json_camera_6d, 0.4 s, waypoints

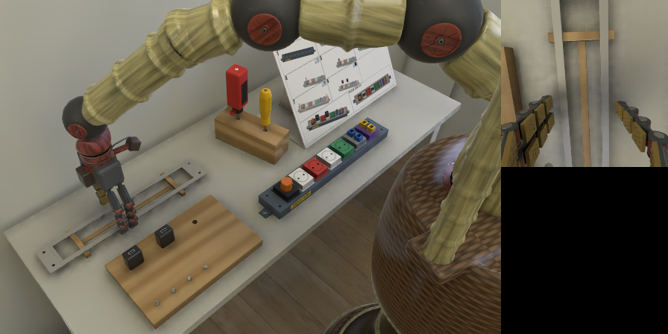R -309 102 1076, -1 70 72, -68 -53 51, 90. Base. Camera 879, 0 -69 -72
{"arm": {"position": [-0.309, 0.102, 1.076], "rotation": [-0.732, 0.485, -0.478, -0.681, -0.530, 0.505], "gripper": 0.090}, "base": [0.000, 0.000, 0.000]}

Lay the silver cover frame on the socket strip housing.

{"arm": {"position": [-0.308, 0.104, 1.079], "rotation": [-0.733, 0.488, -0.474, -0.681, -0.535, 0.501], "gripper": 0.090}, "base": [0.000, 0.000, 0.000]}
